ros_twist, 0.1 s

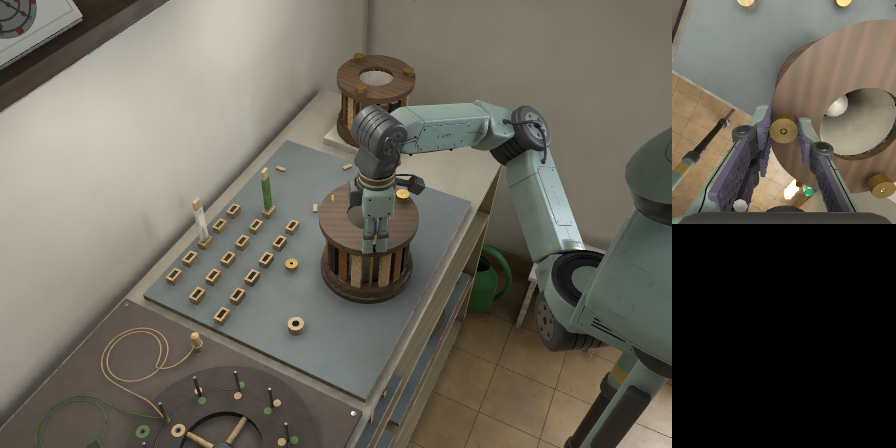R 599 86 1062, 0 0 -100, 68 -74 0, 26. Base. Camera 183 762 1916, 41 -56 -72, -80 -59 0

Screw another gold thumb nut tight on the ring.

twist: {linear: {x: -0.009, y: -0.005, z: 0.007}, angular: {x: 0.01, y: 0.00, z: -2.24}}
gripper: {position: 0.014}
cmd_vel: {linear: {x: 0.000, y: 0.000}, angular: {z: 0.00}}
